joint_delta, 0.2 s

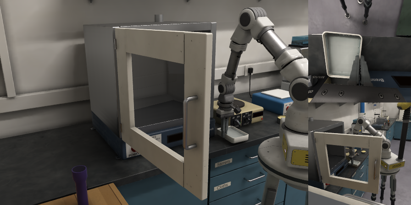R joints 41 43 -1 120 3 17 4, 319 -268 35, 0 0 -100, 75 66 0, 2. Torso joints 440. Camera 238 1098 624, 30 -91 -30, -95 -30 -3

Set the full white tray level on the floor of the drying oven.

R497477496520499504501498
